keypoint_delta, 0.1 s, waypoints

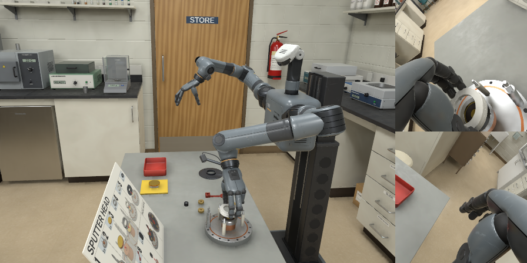R -47 391 1618, -1 100 1, -99 0 -10, 96, tips 17 -13 122, 29 106 123, 6 107 125, -18 107 121. L 121 586 890, 0 100 0, -25 0 97, 59, tips 17 -6 123, 27 -83 125, 6 -82 125, -13 -40 59. Base. Camera 681, 1 33 95, 100 -2 0

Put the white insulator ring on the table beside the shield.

R500500501501499497501500498 L500466509500500487493501516t500490500i500505500m500505499r500499498 B500500500
